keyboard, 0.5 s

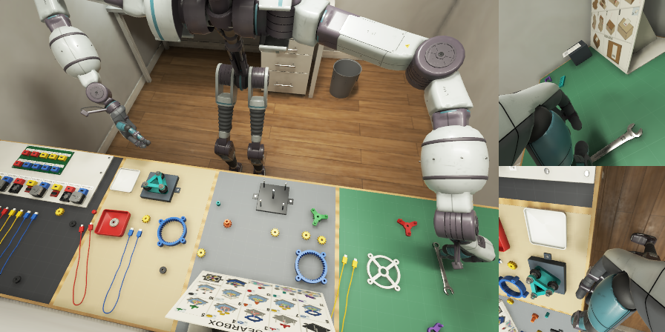R -485 851 654, 79 5 -61, -4 100 4, 22, tips 21 37 154, 30 79 154, 6 79 154. L 631 902 185, 3 100 -1, -99 3 15, 10, tips 24 -36 134, 26 -80 135, 9 -54 93. Base. Camera 984, -4 85 52, 100 4 0

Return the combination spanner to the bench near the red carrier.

L> d7 r63 w40 x1
